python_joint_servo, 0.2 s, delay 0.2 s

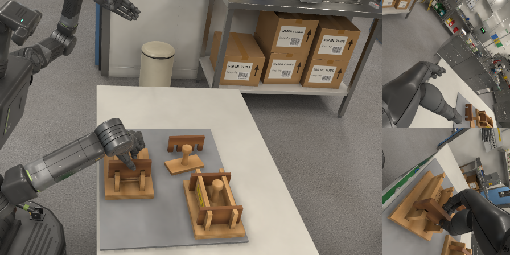R joints 123 57 -86 86 131 -78 -75, 551 -231 992, 36 12 -92, -21 98 5, 9, tips 15 35 124, 24 58 125, 6 59 125, -10 43 57, -22 41 52. L joints 43 75 43 113 93 -91 105, 410 413 1175, 61 -77 -19, -72 -63 28, 96, tips 15 12 123, 21 -106 124, 4 -106 125, -13 -107 122, -28 -104 102. Torso joints 133. Base. Camera 653 -1154 1808, 4 81 -58, 99 5 14
right.servo_j([2.155, 0.987, -1.500, 1.499, 2.278, -1.359, -1.316])
right.gripper.move(0.009)
right.move_thumb(0.015, 0.035, 0.124)
right.move_index(0.024, 0.058, 0.125)
right.move_middle(0.006, 0.059, 0.125)
right.move_ring(-0.010, 0.043, 0.057)
right.move_little(-0.022, 0.041, 0.052)
left.servo_j([0.745, 1.308, 0.743, 1.976, 1.618, -1.581, 1.837])
left.gripper.move(0.096)
left.move_thumb(0.015, 0.012, 0.123)
left.move_index(0.021, -0.106, 0.124)
left.move_middle(0.004, -0.106, 0.125)
left.move_ring(-0.013, -0.107, 0.122)
left.move_little(-0.028, -0.104, 0.102)
torso.move(0.133)
base.move(0.000, 0.000, 0.000)

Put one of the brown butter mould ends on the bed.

right.servo_j([2.150, 0.981, -1.514, 1.515, 2.241, -1.351, -1.290])
right.gripper.move(0.000)
right.move_thumb(0.015, 0.041, 0.123)
right.move_index(0.023, 0.055, 0.124)
right.move_middle(0.006, 0.056, 0.124)
right.move_little(-0.021, 0.041, 0.053)
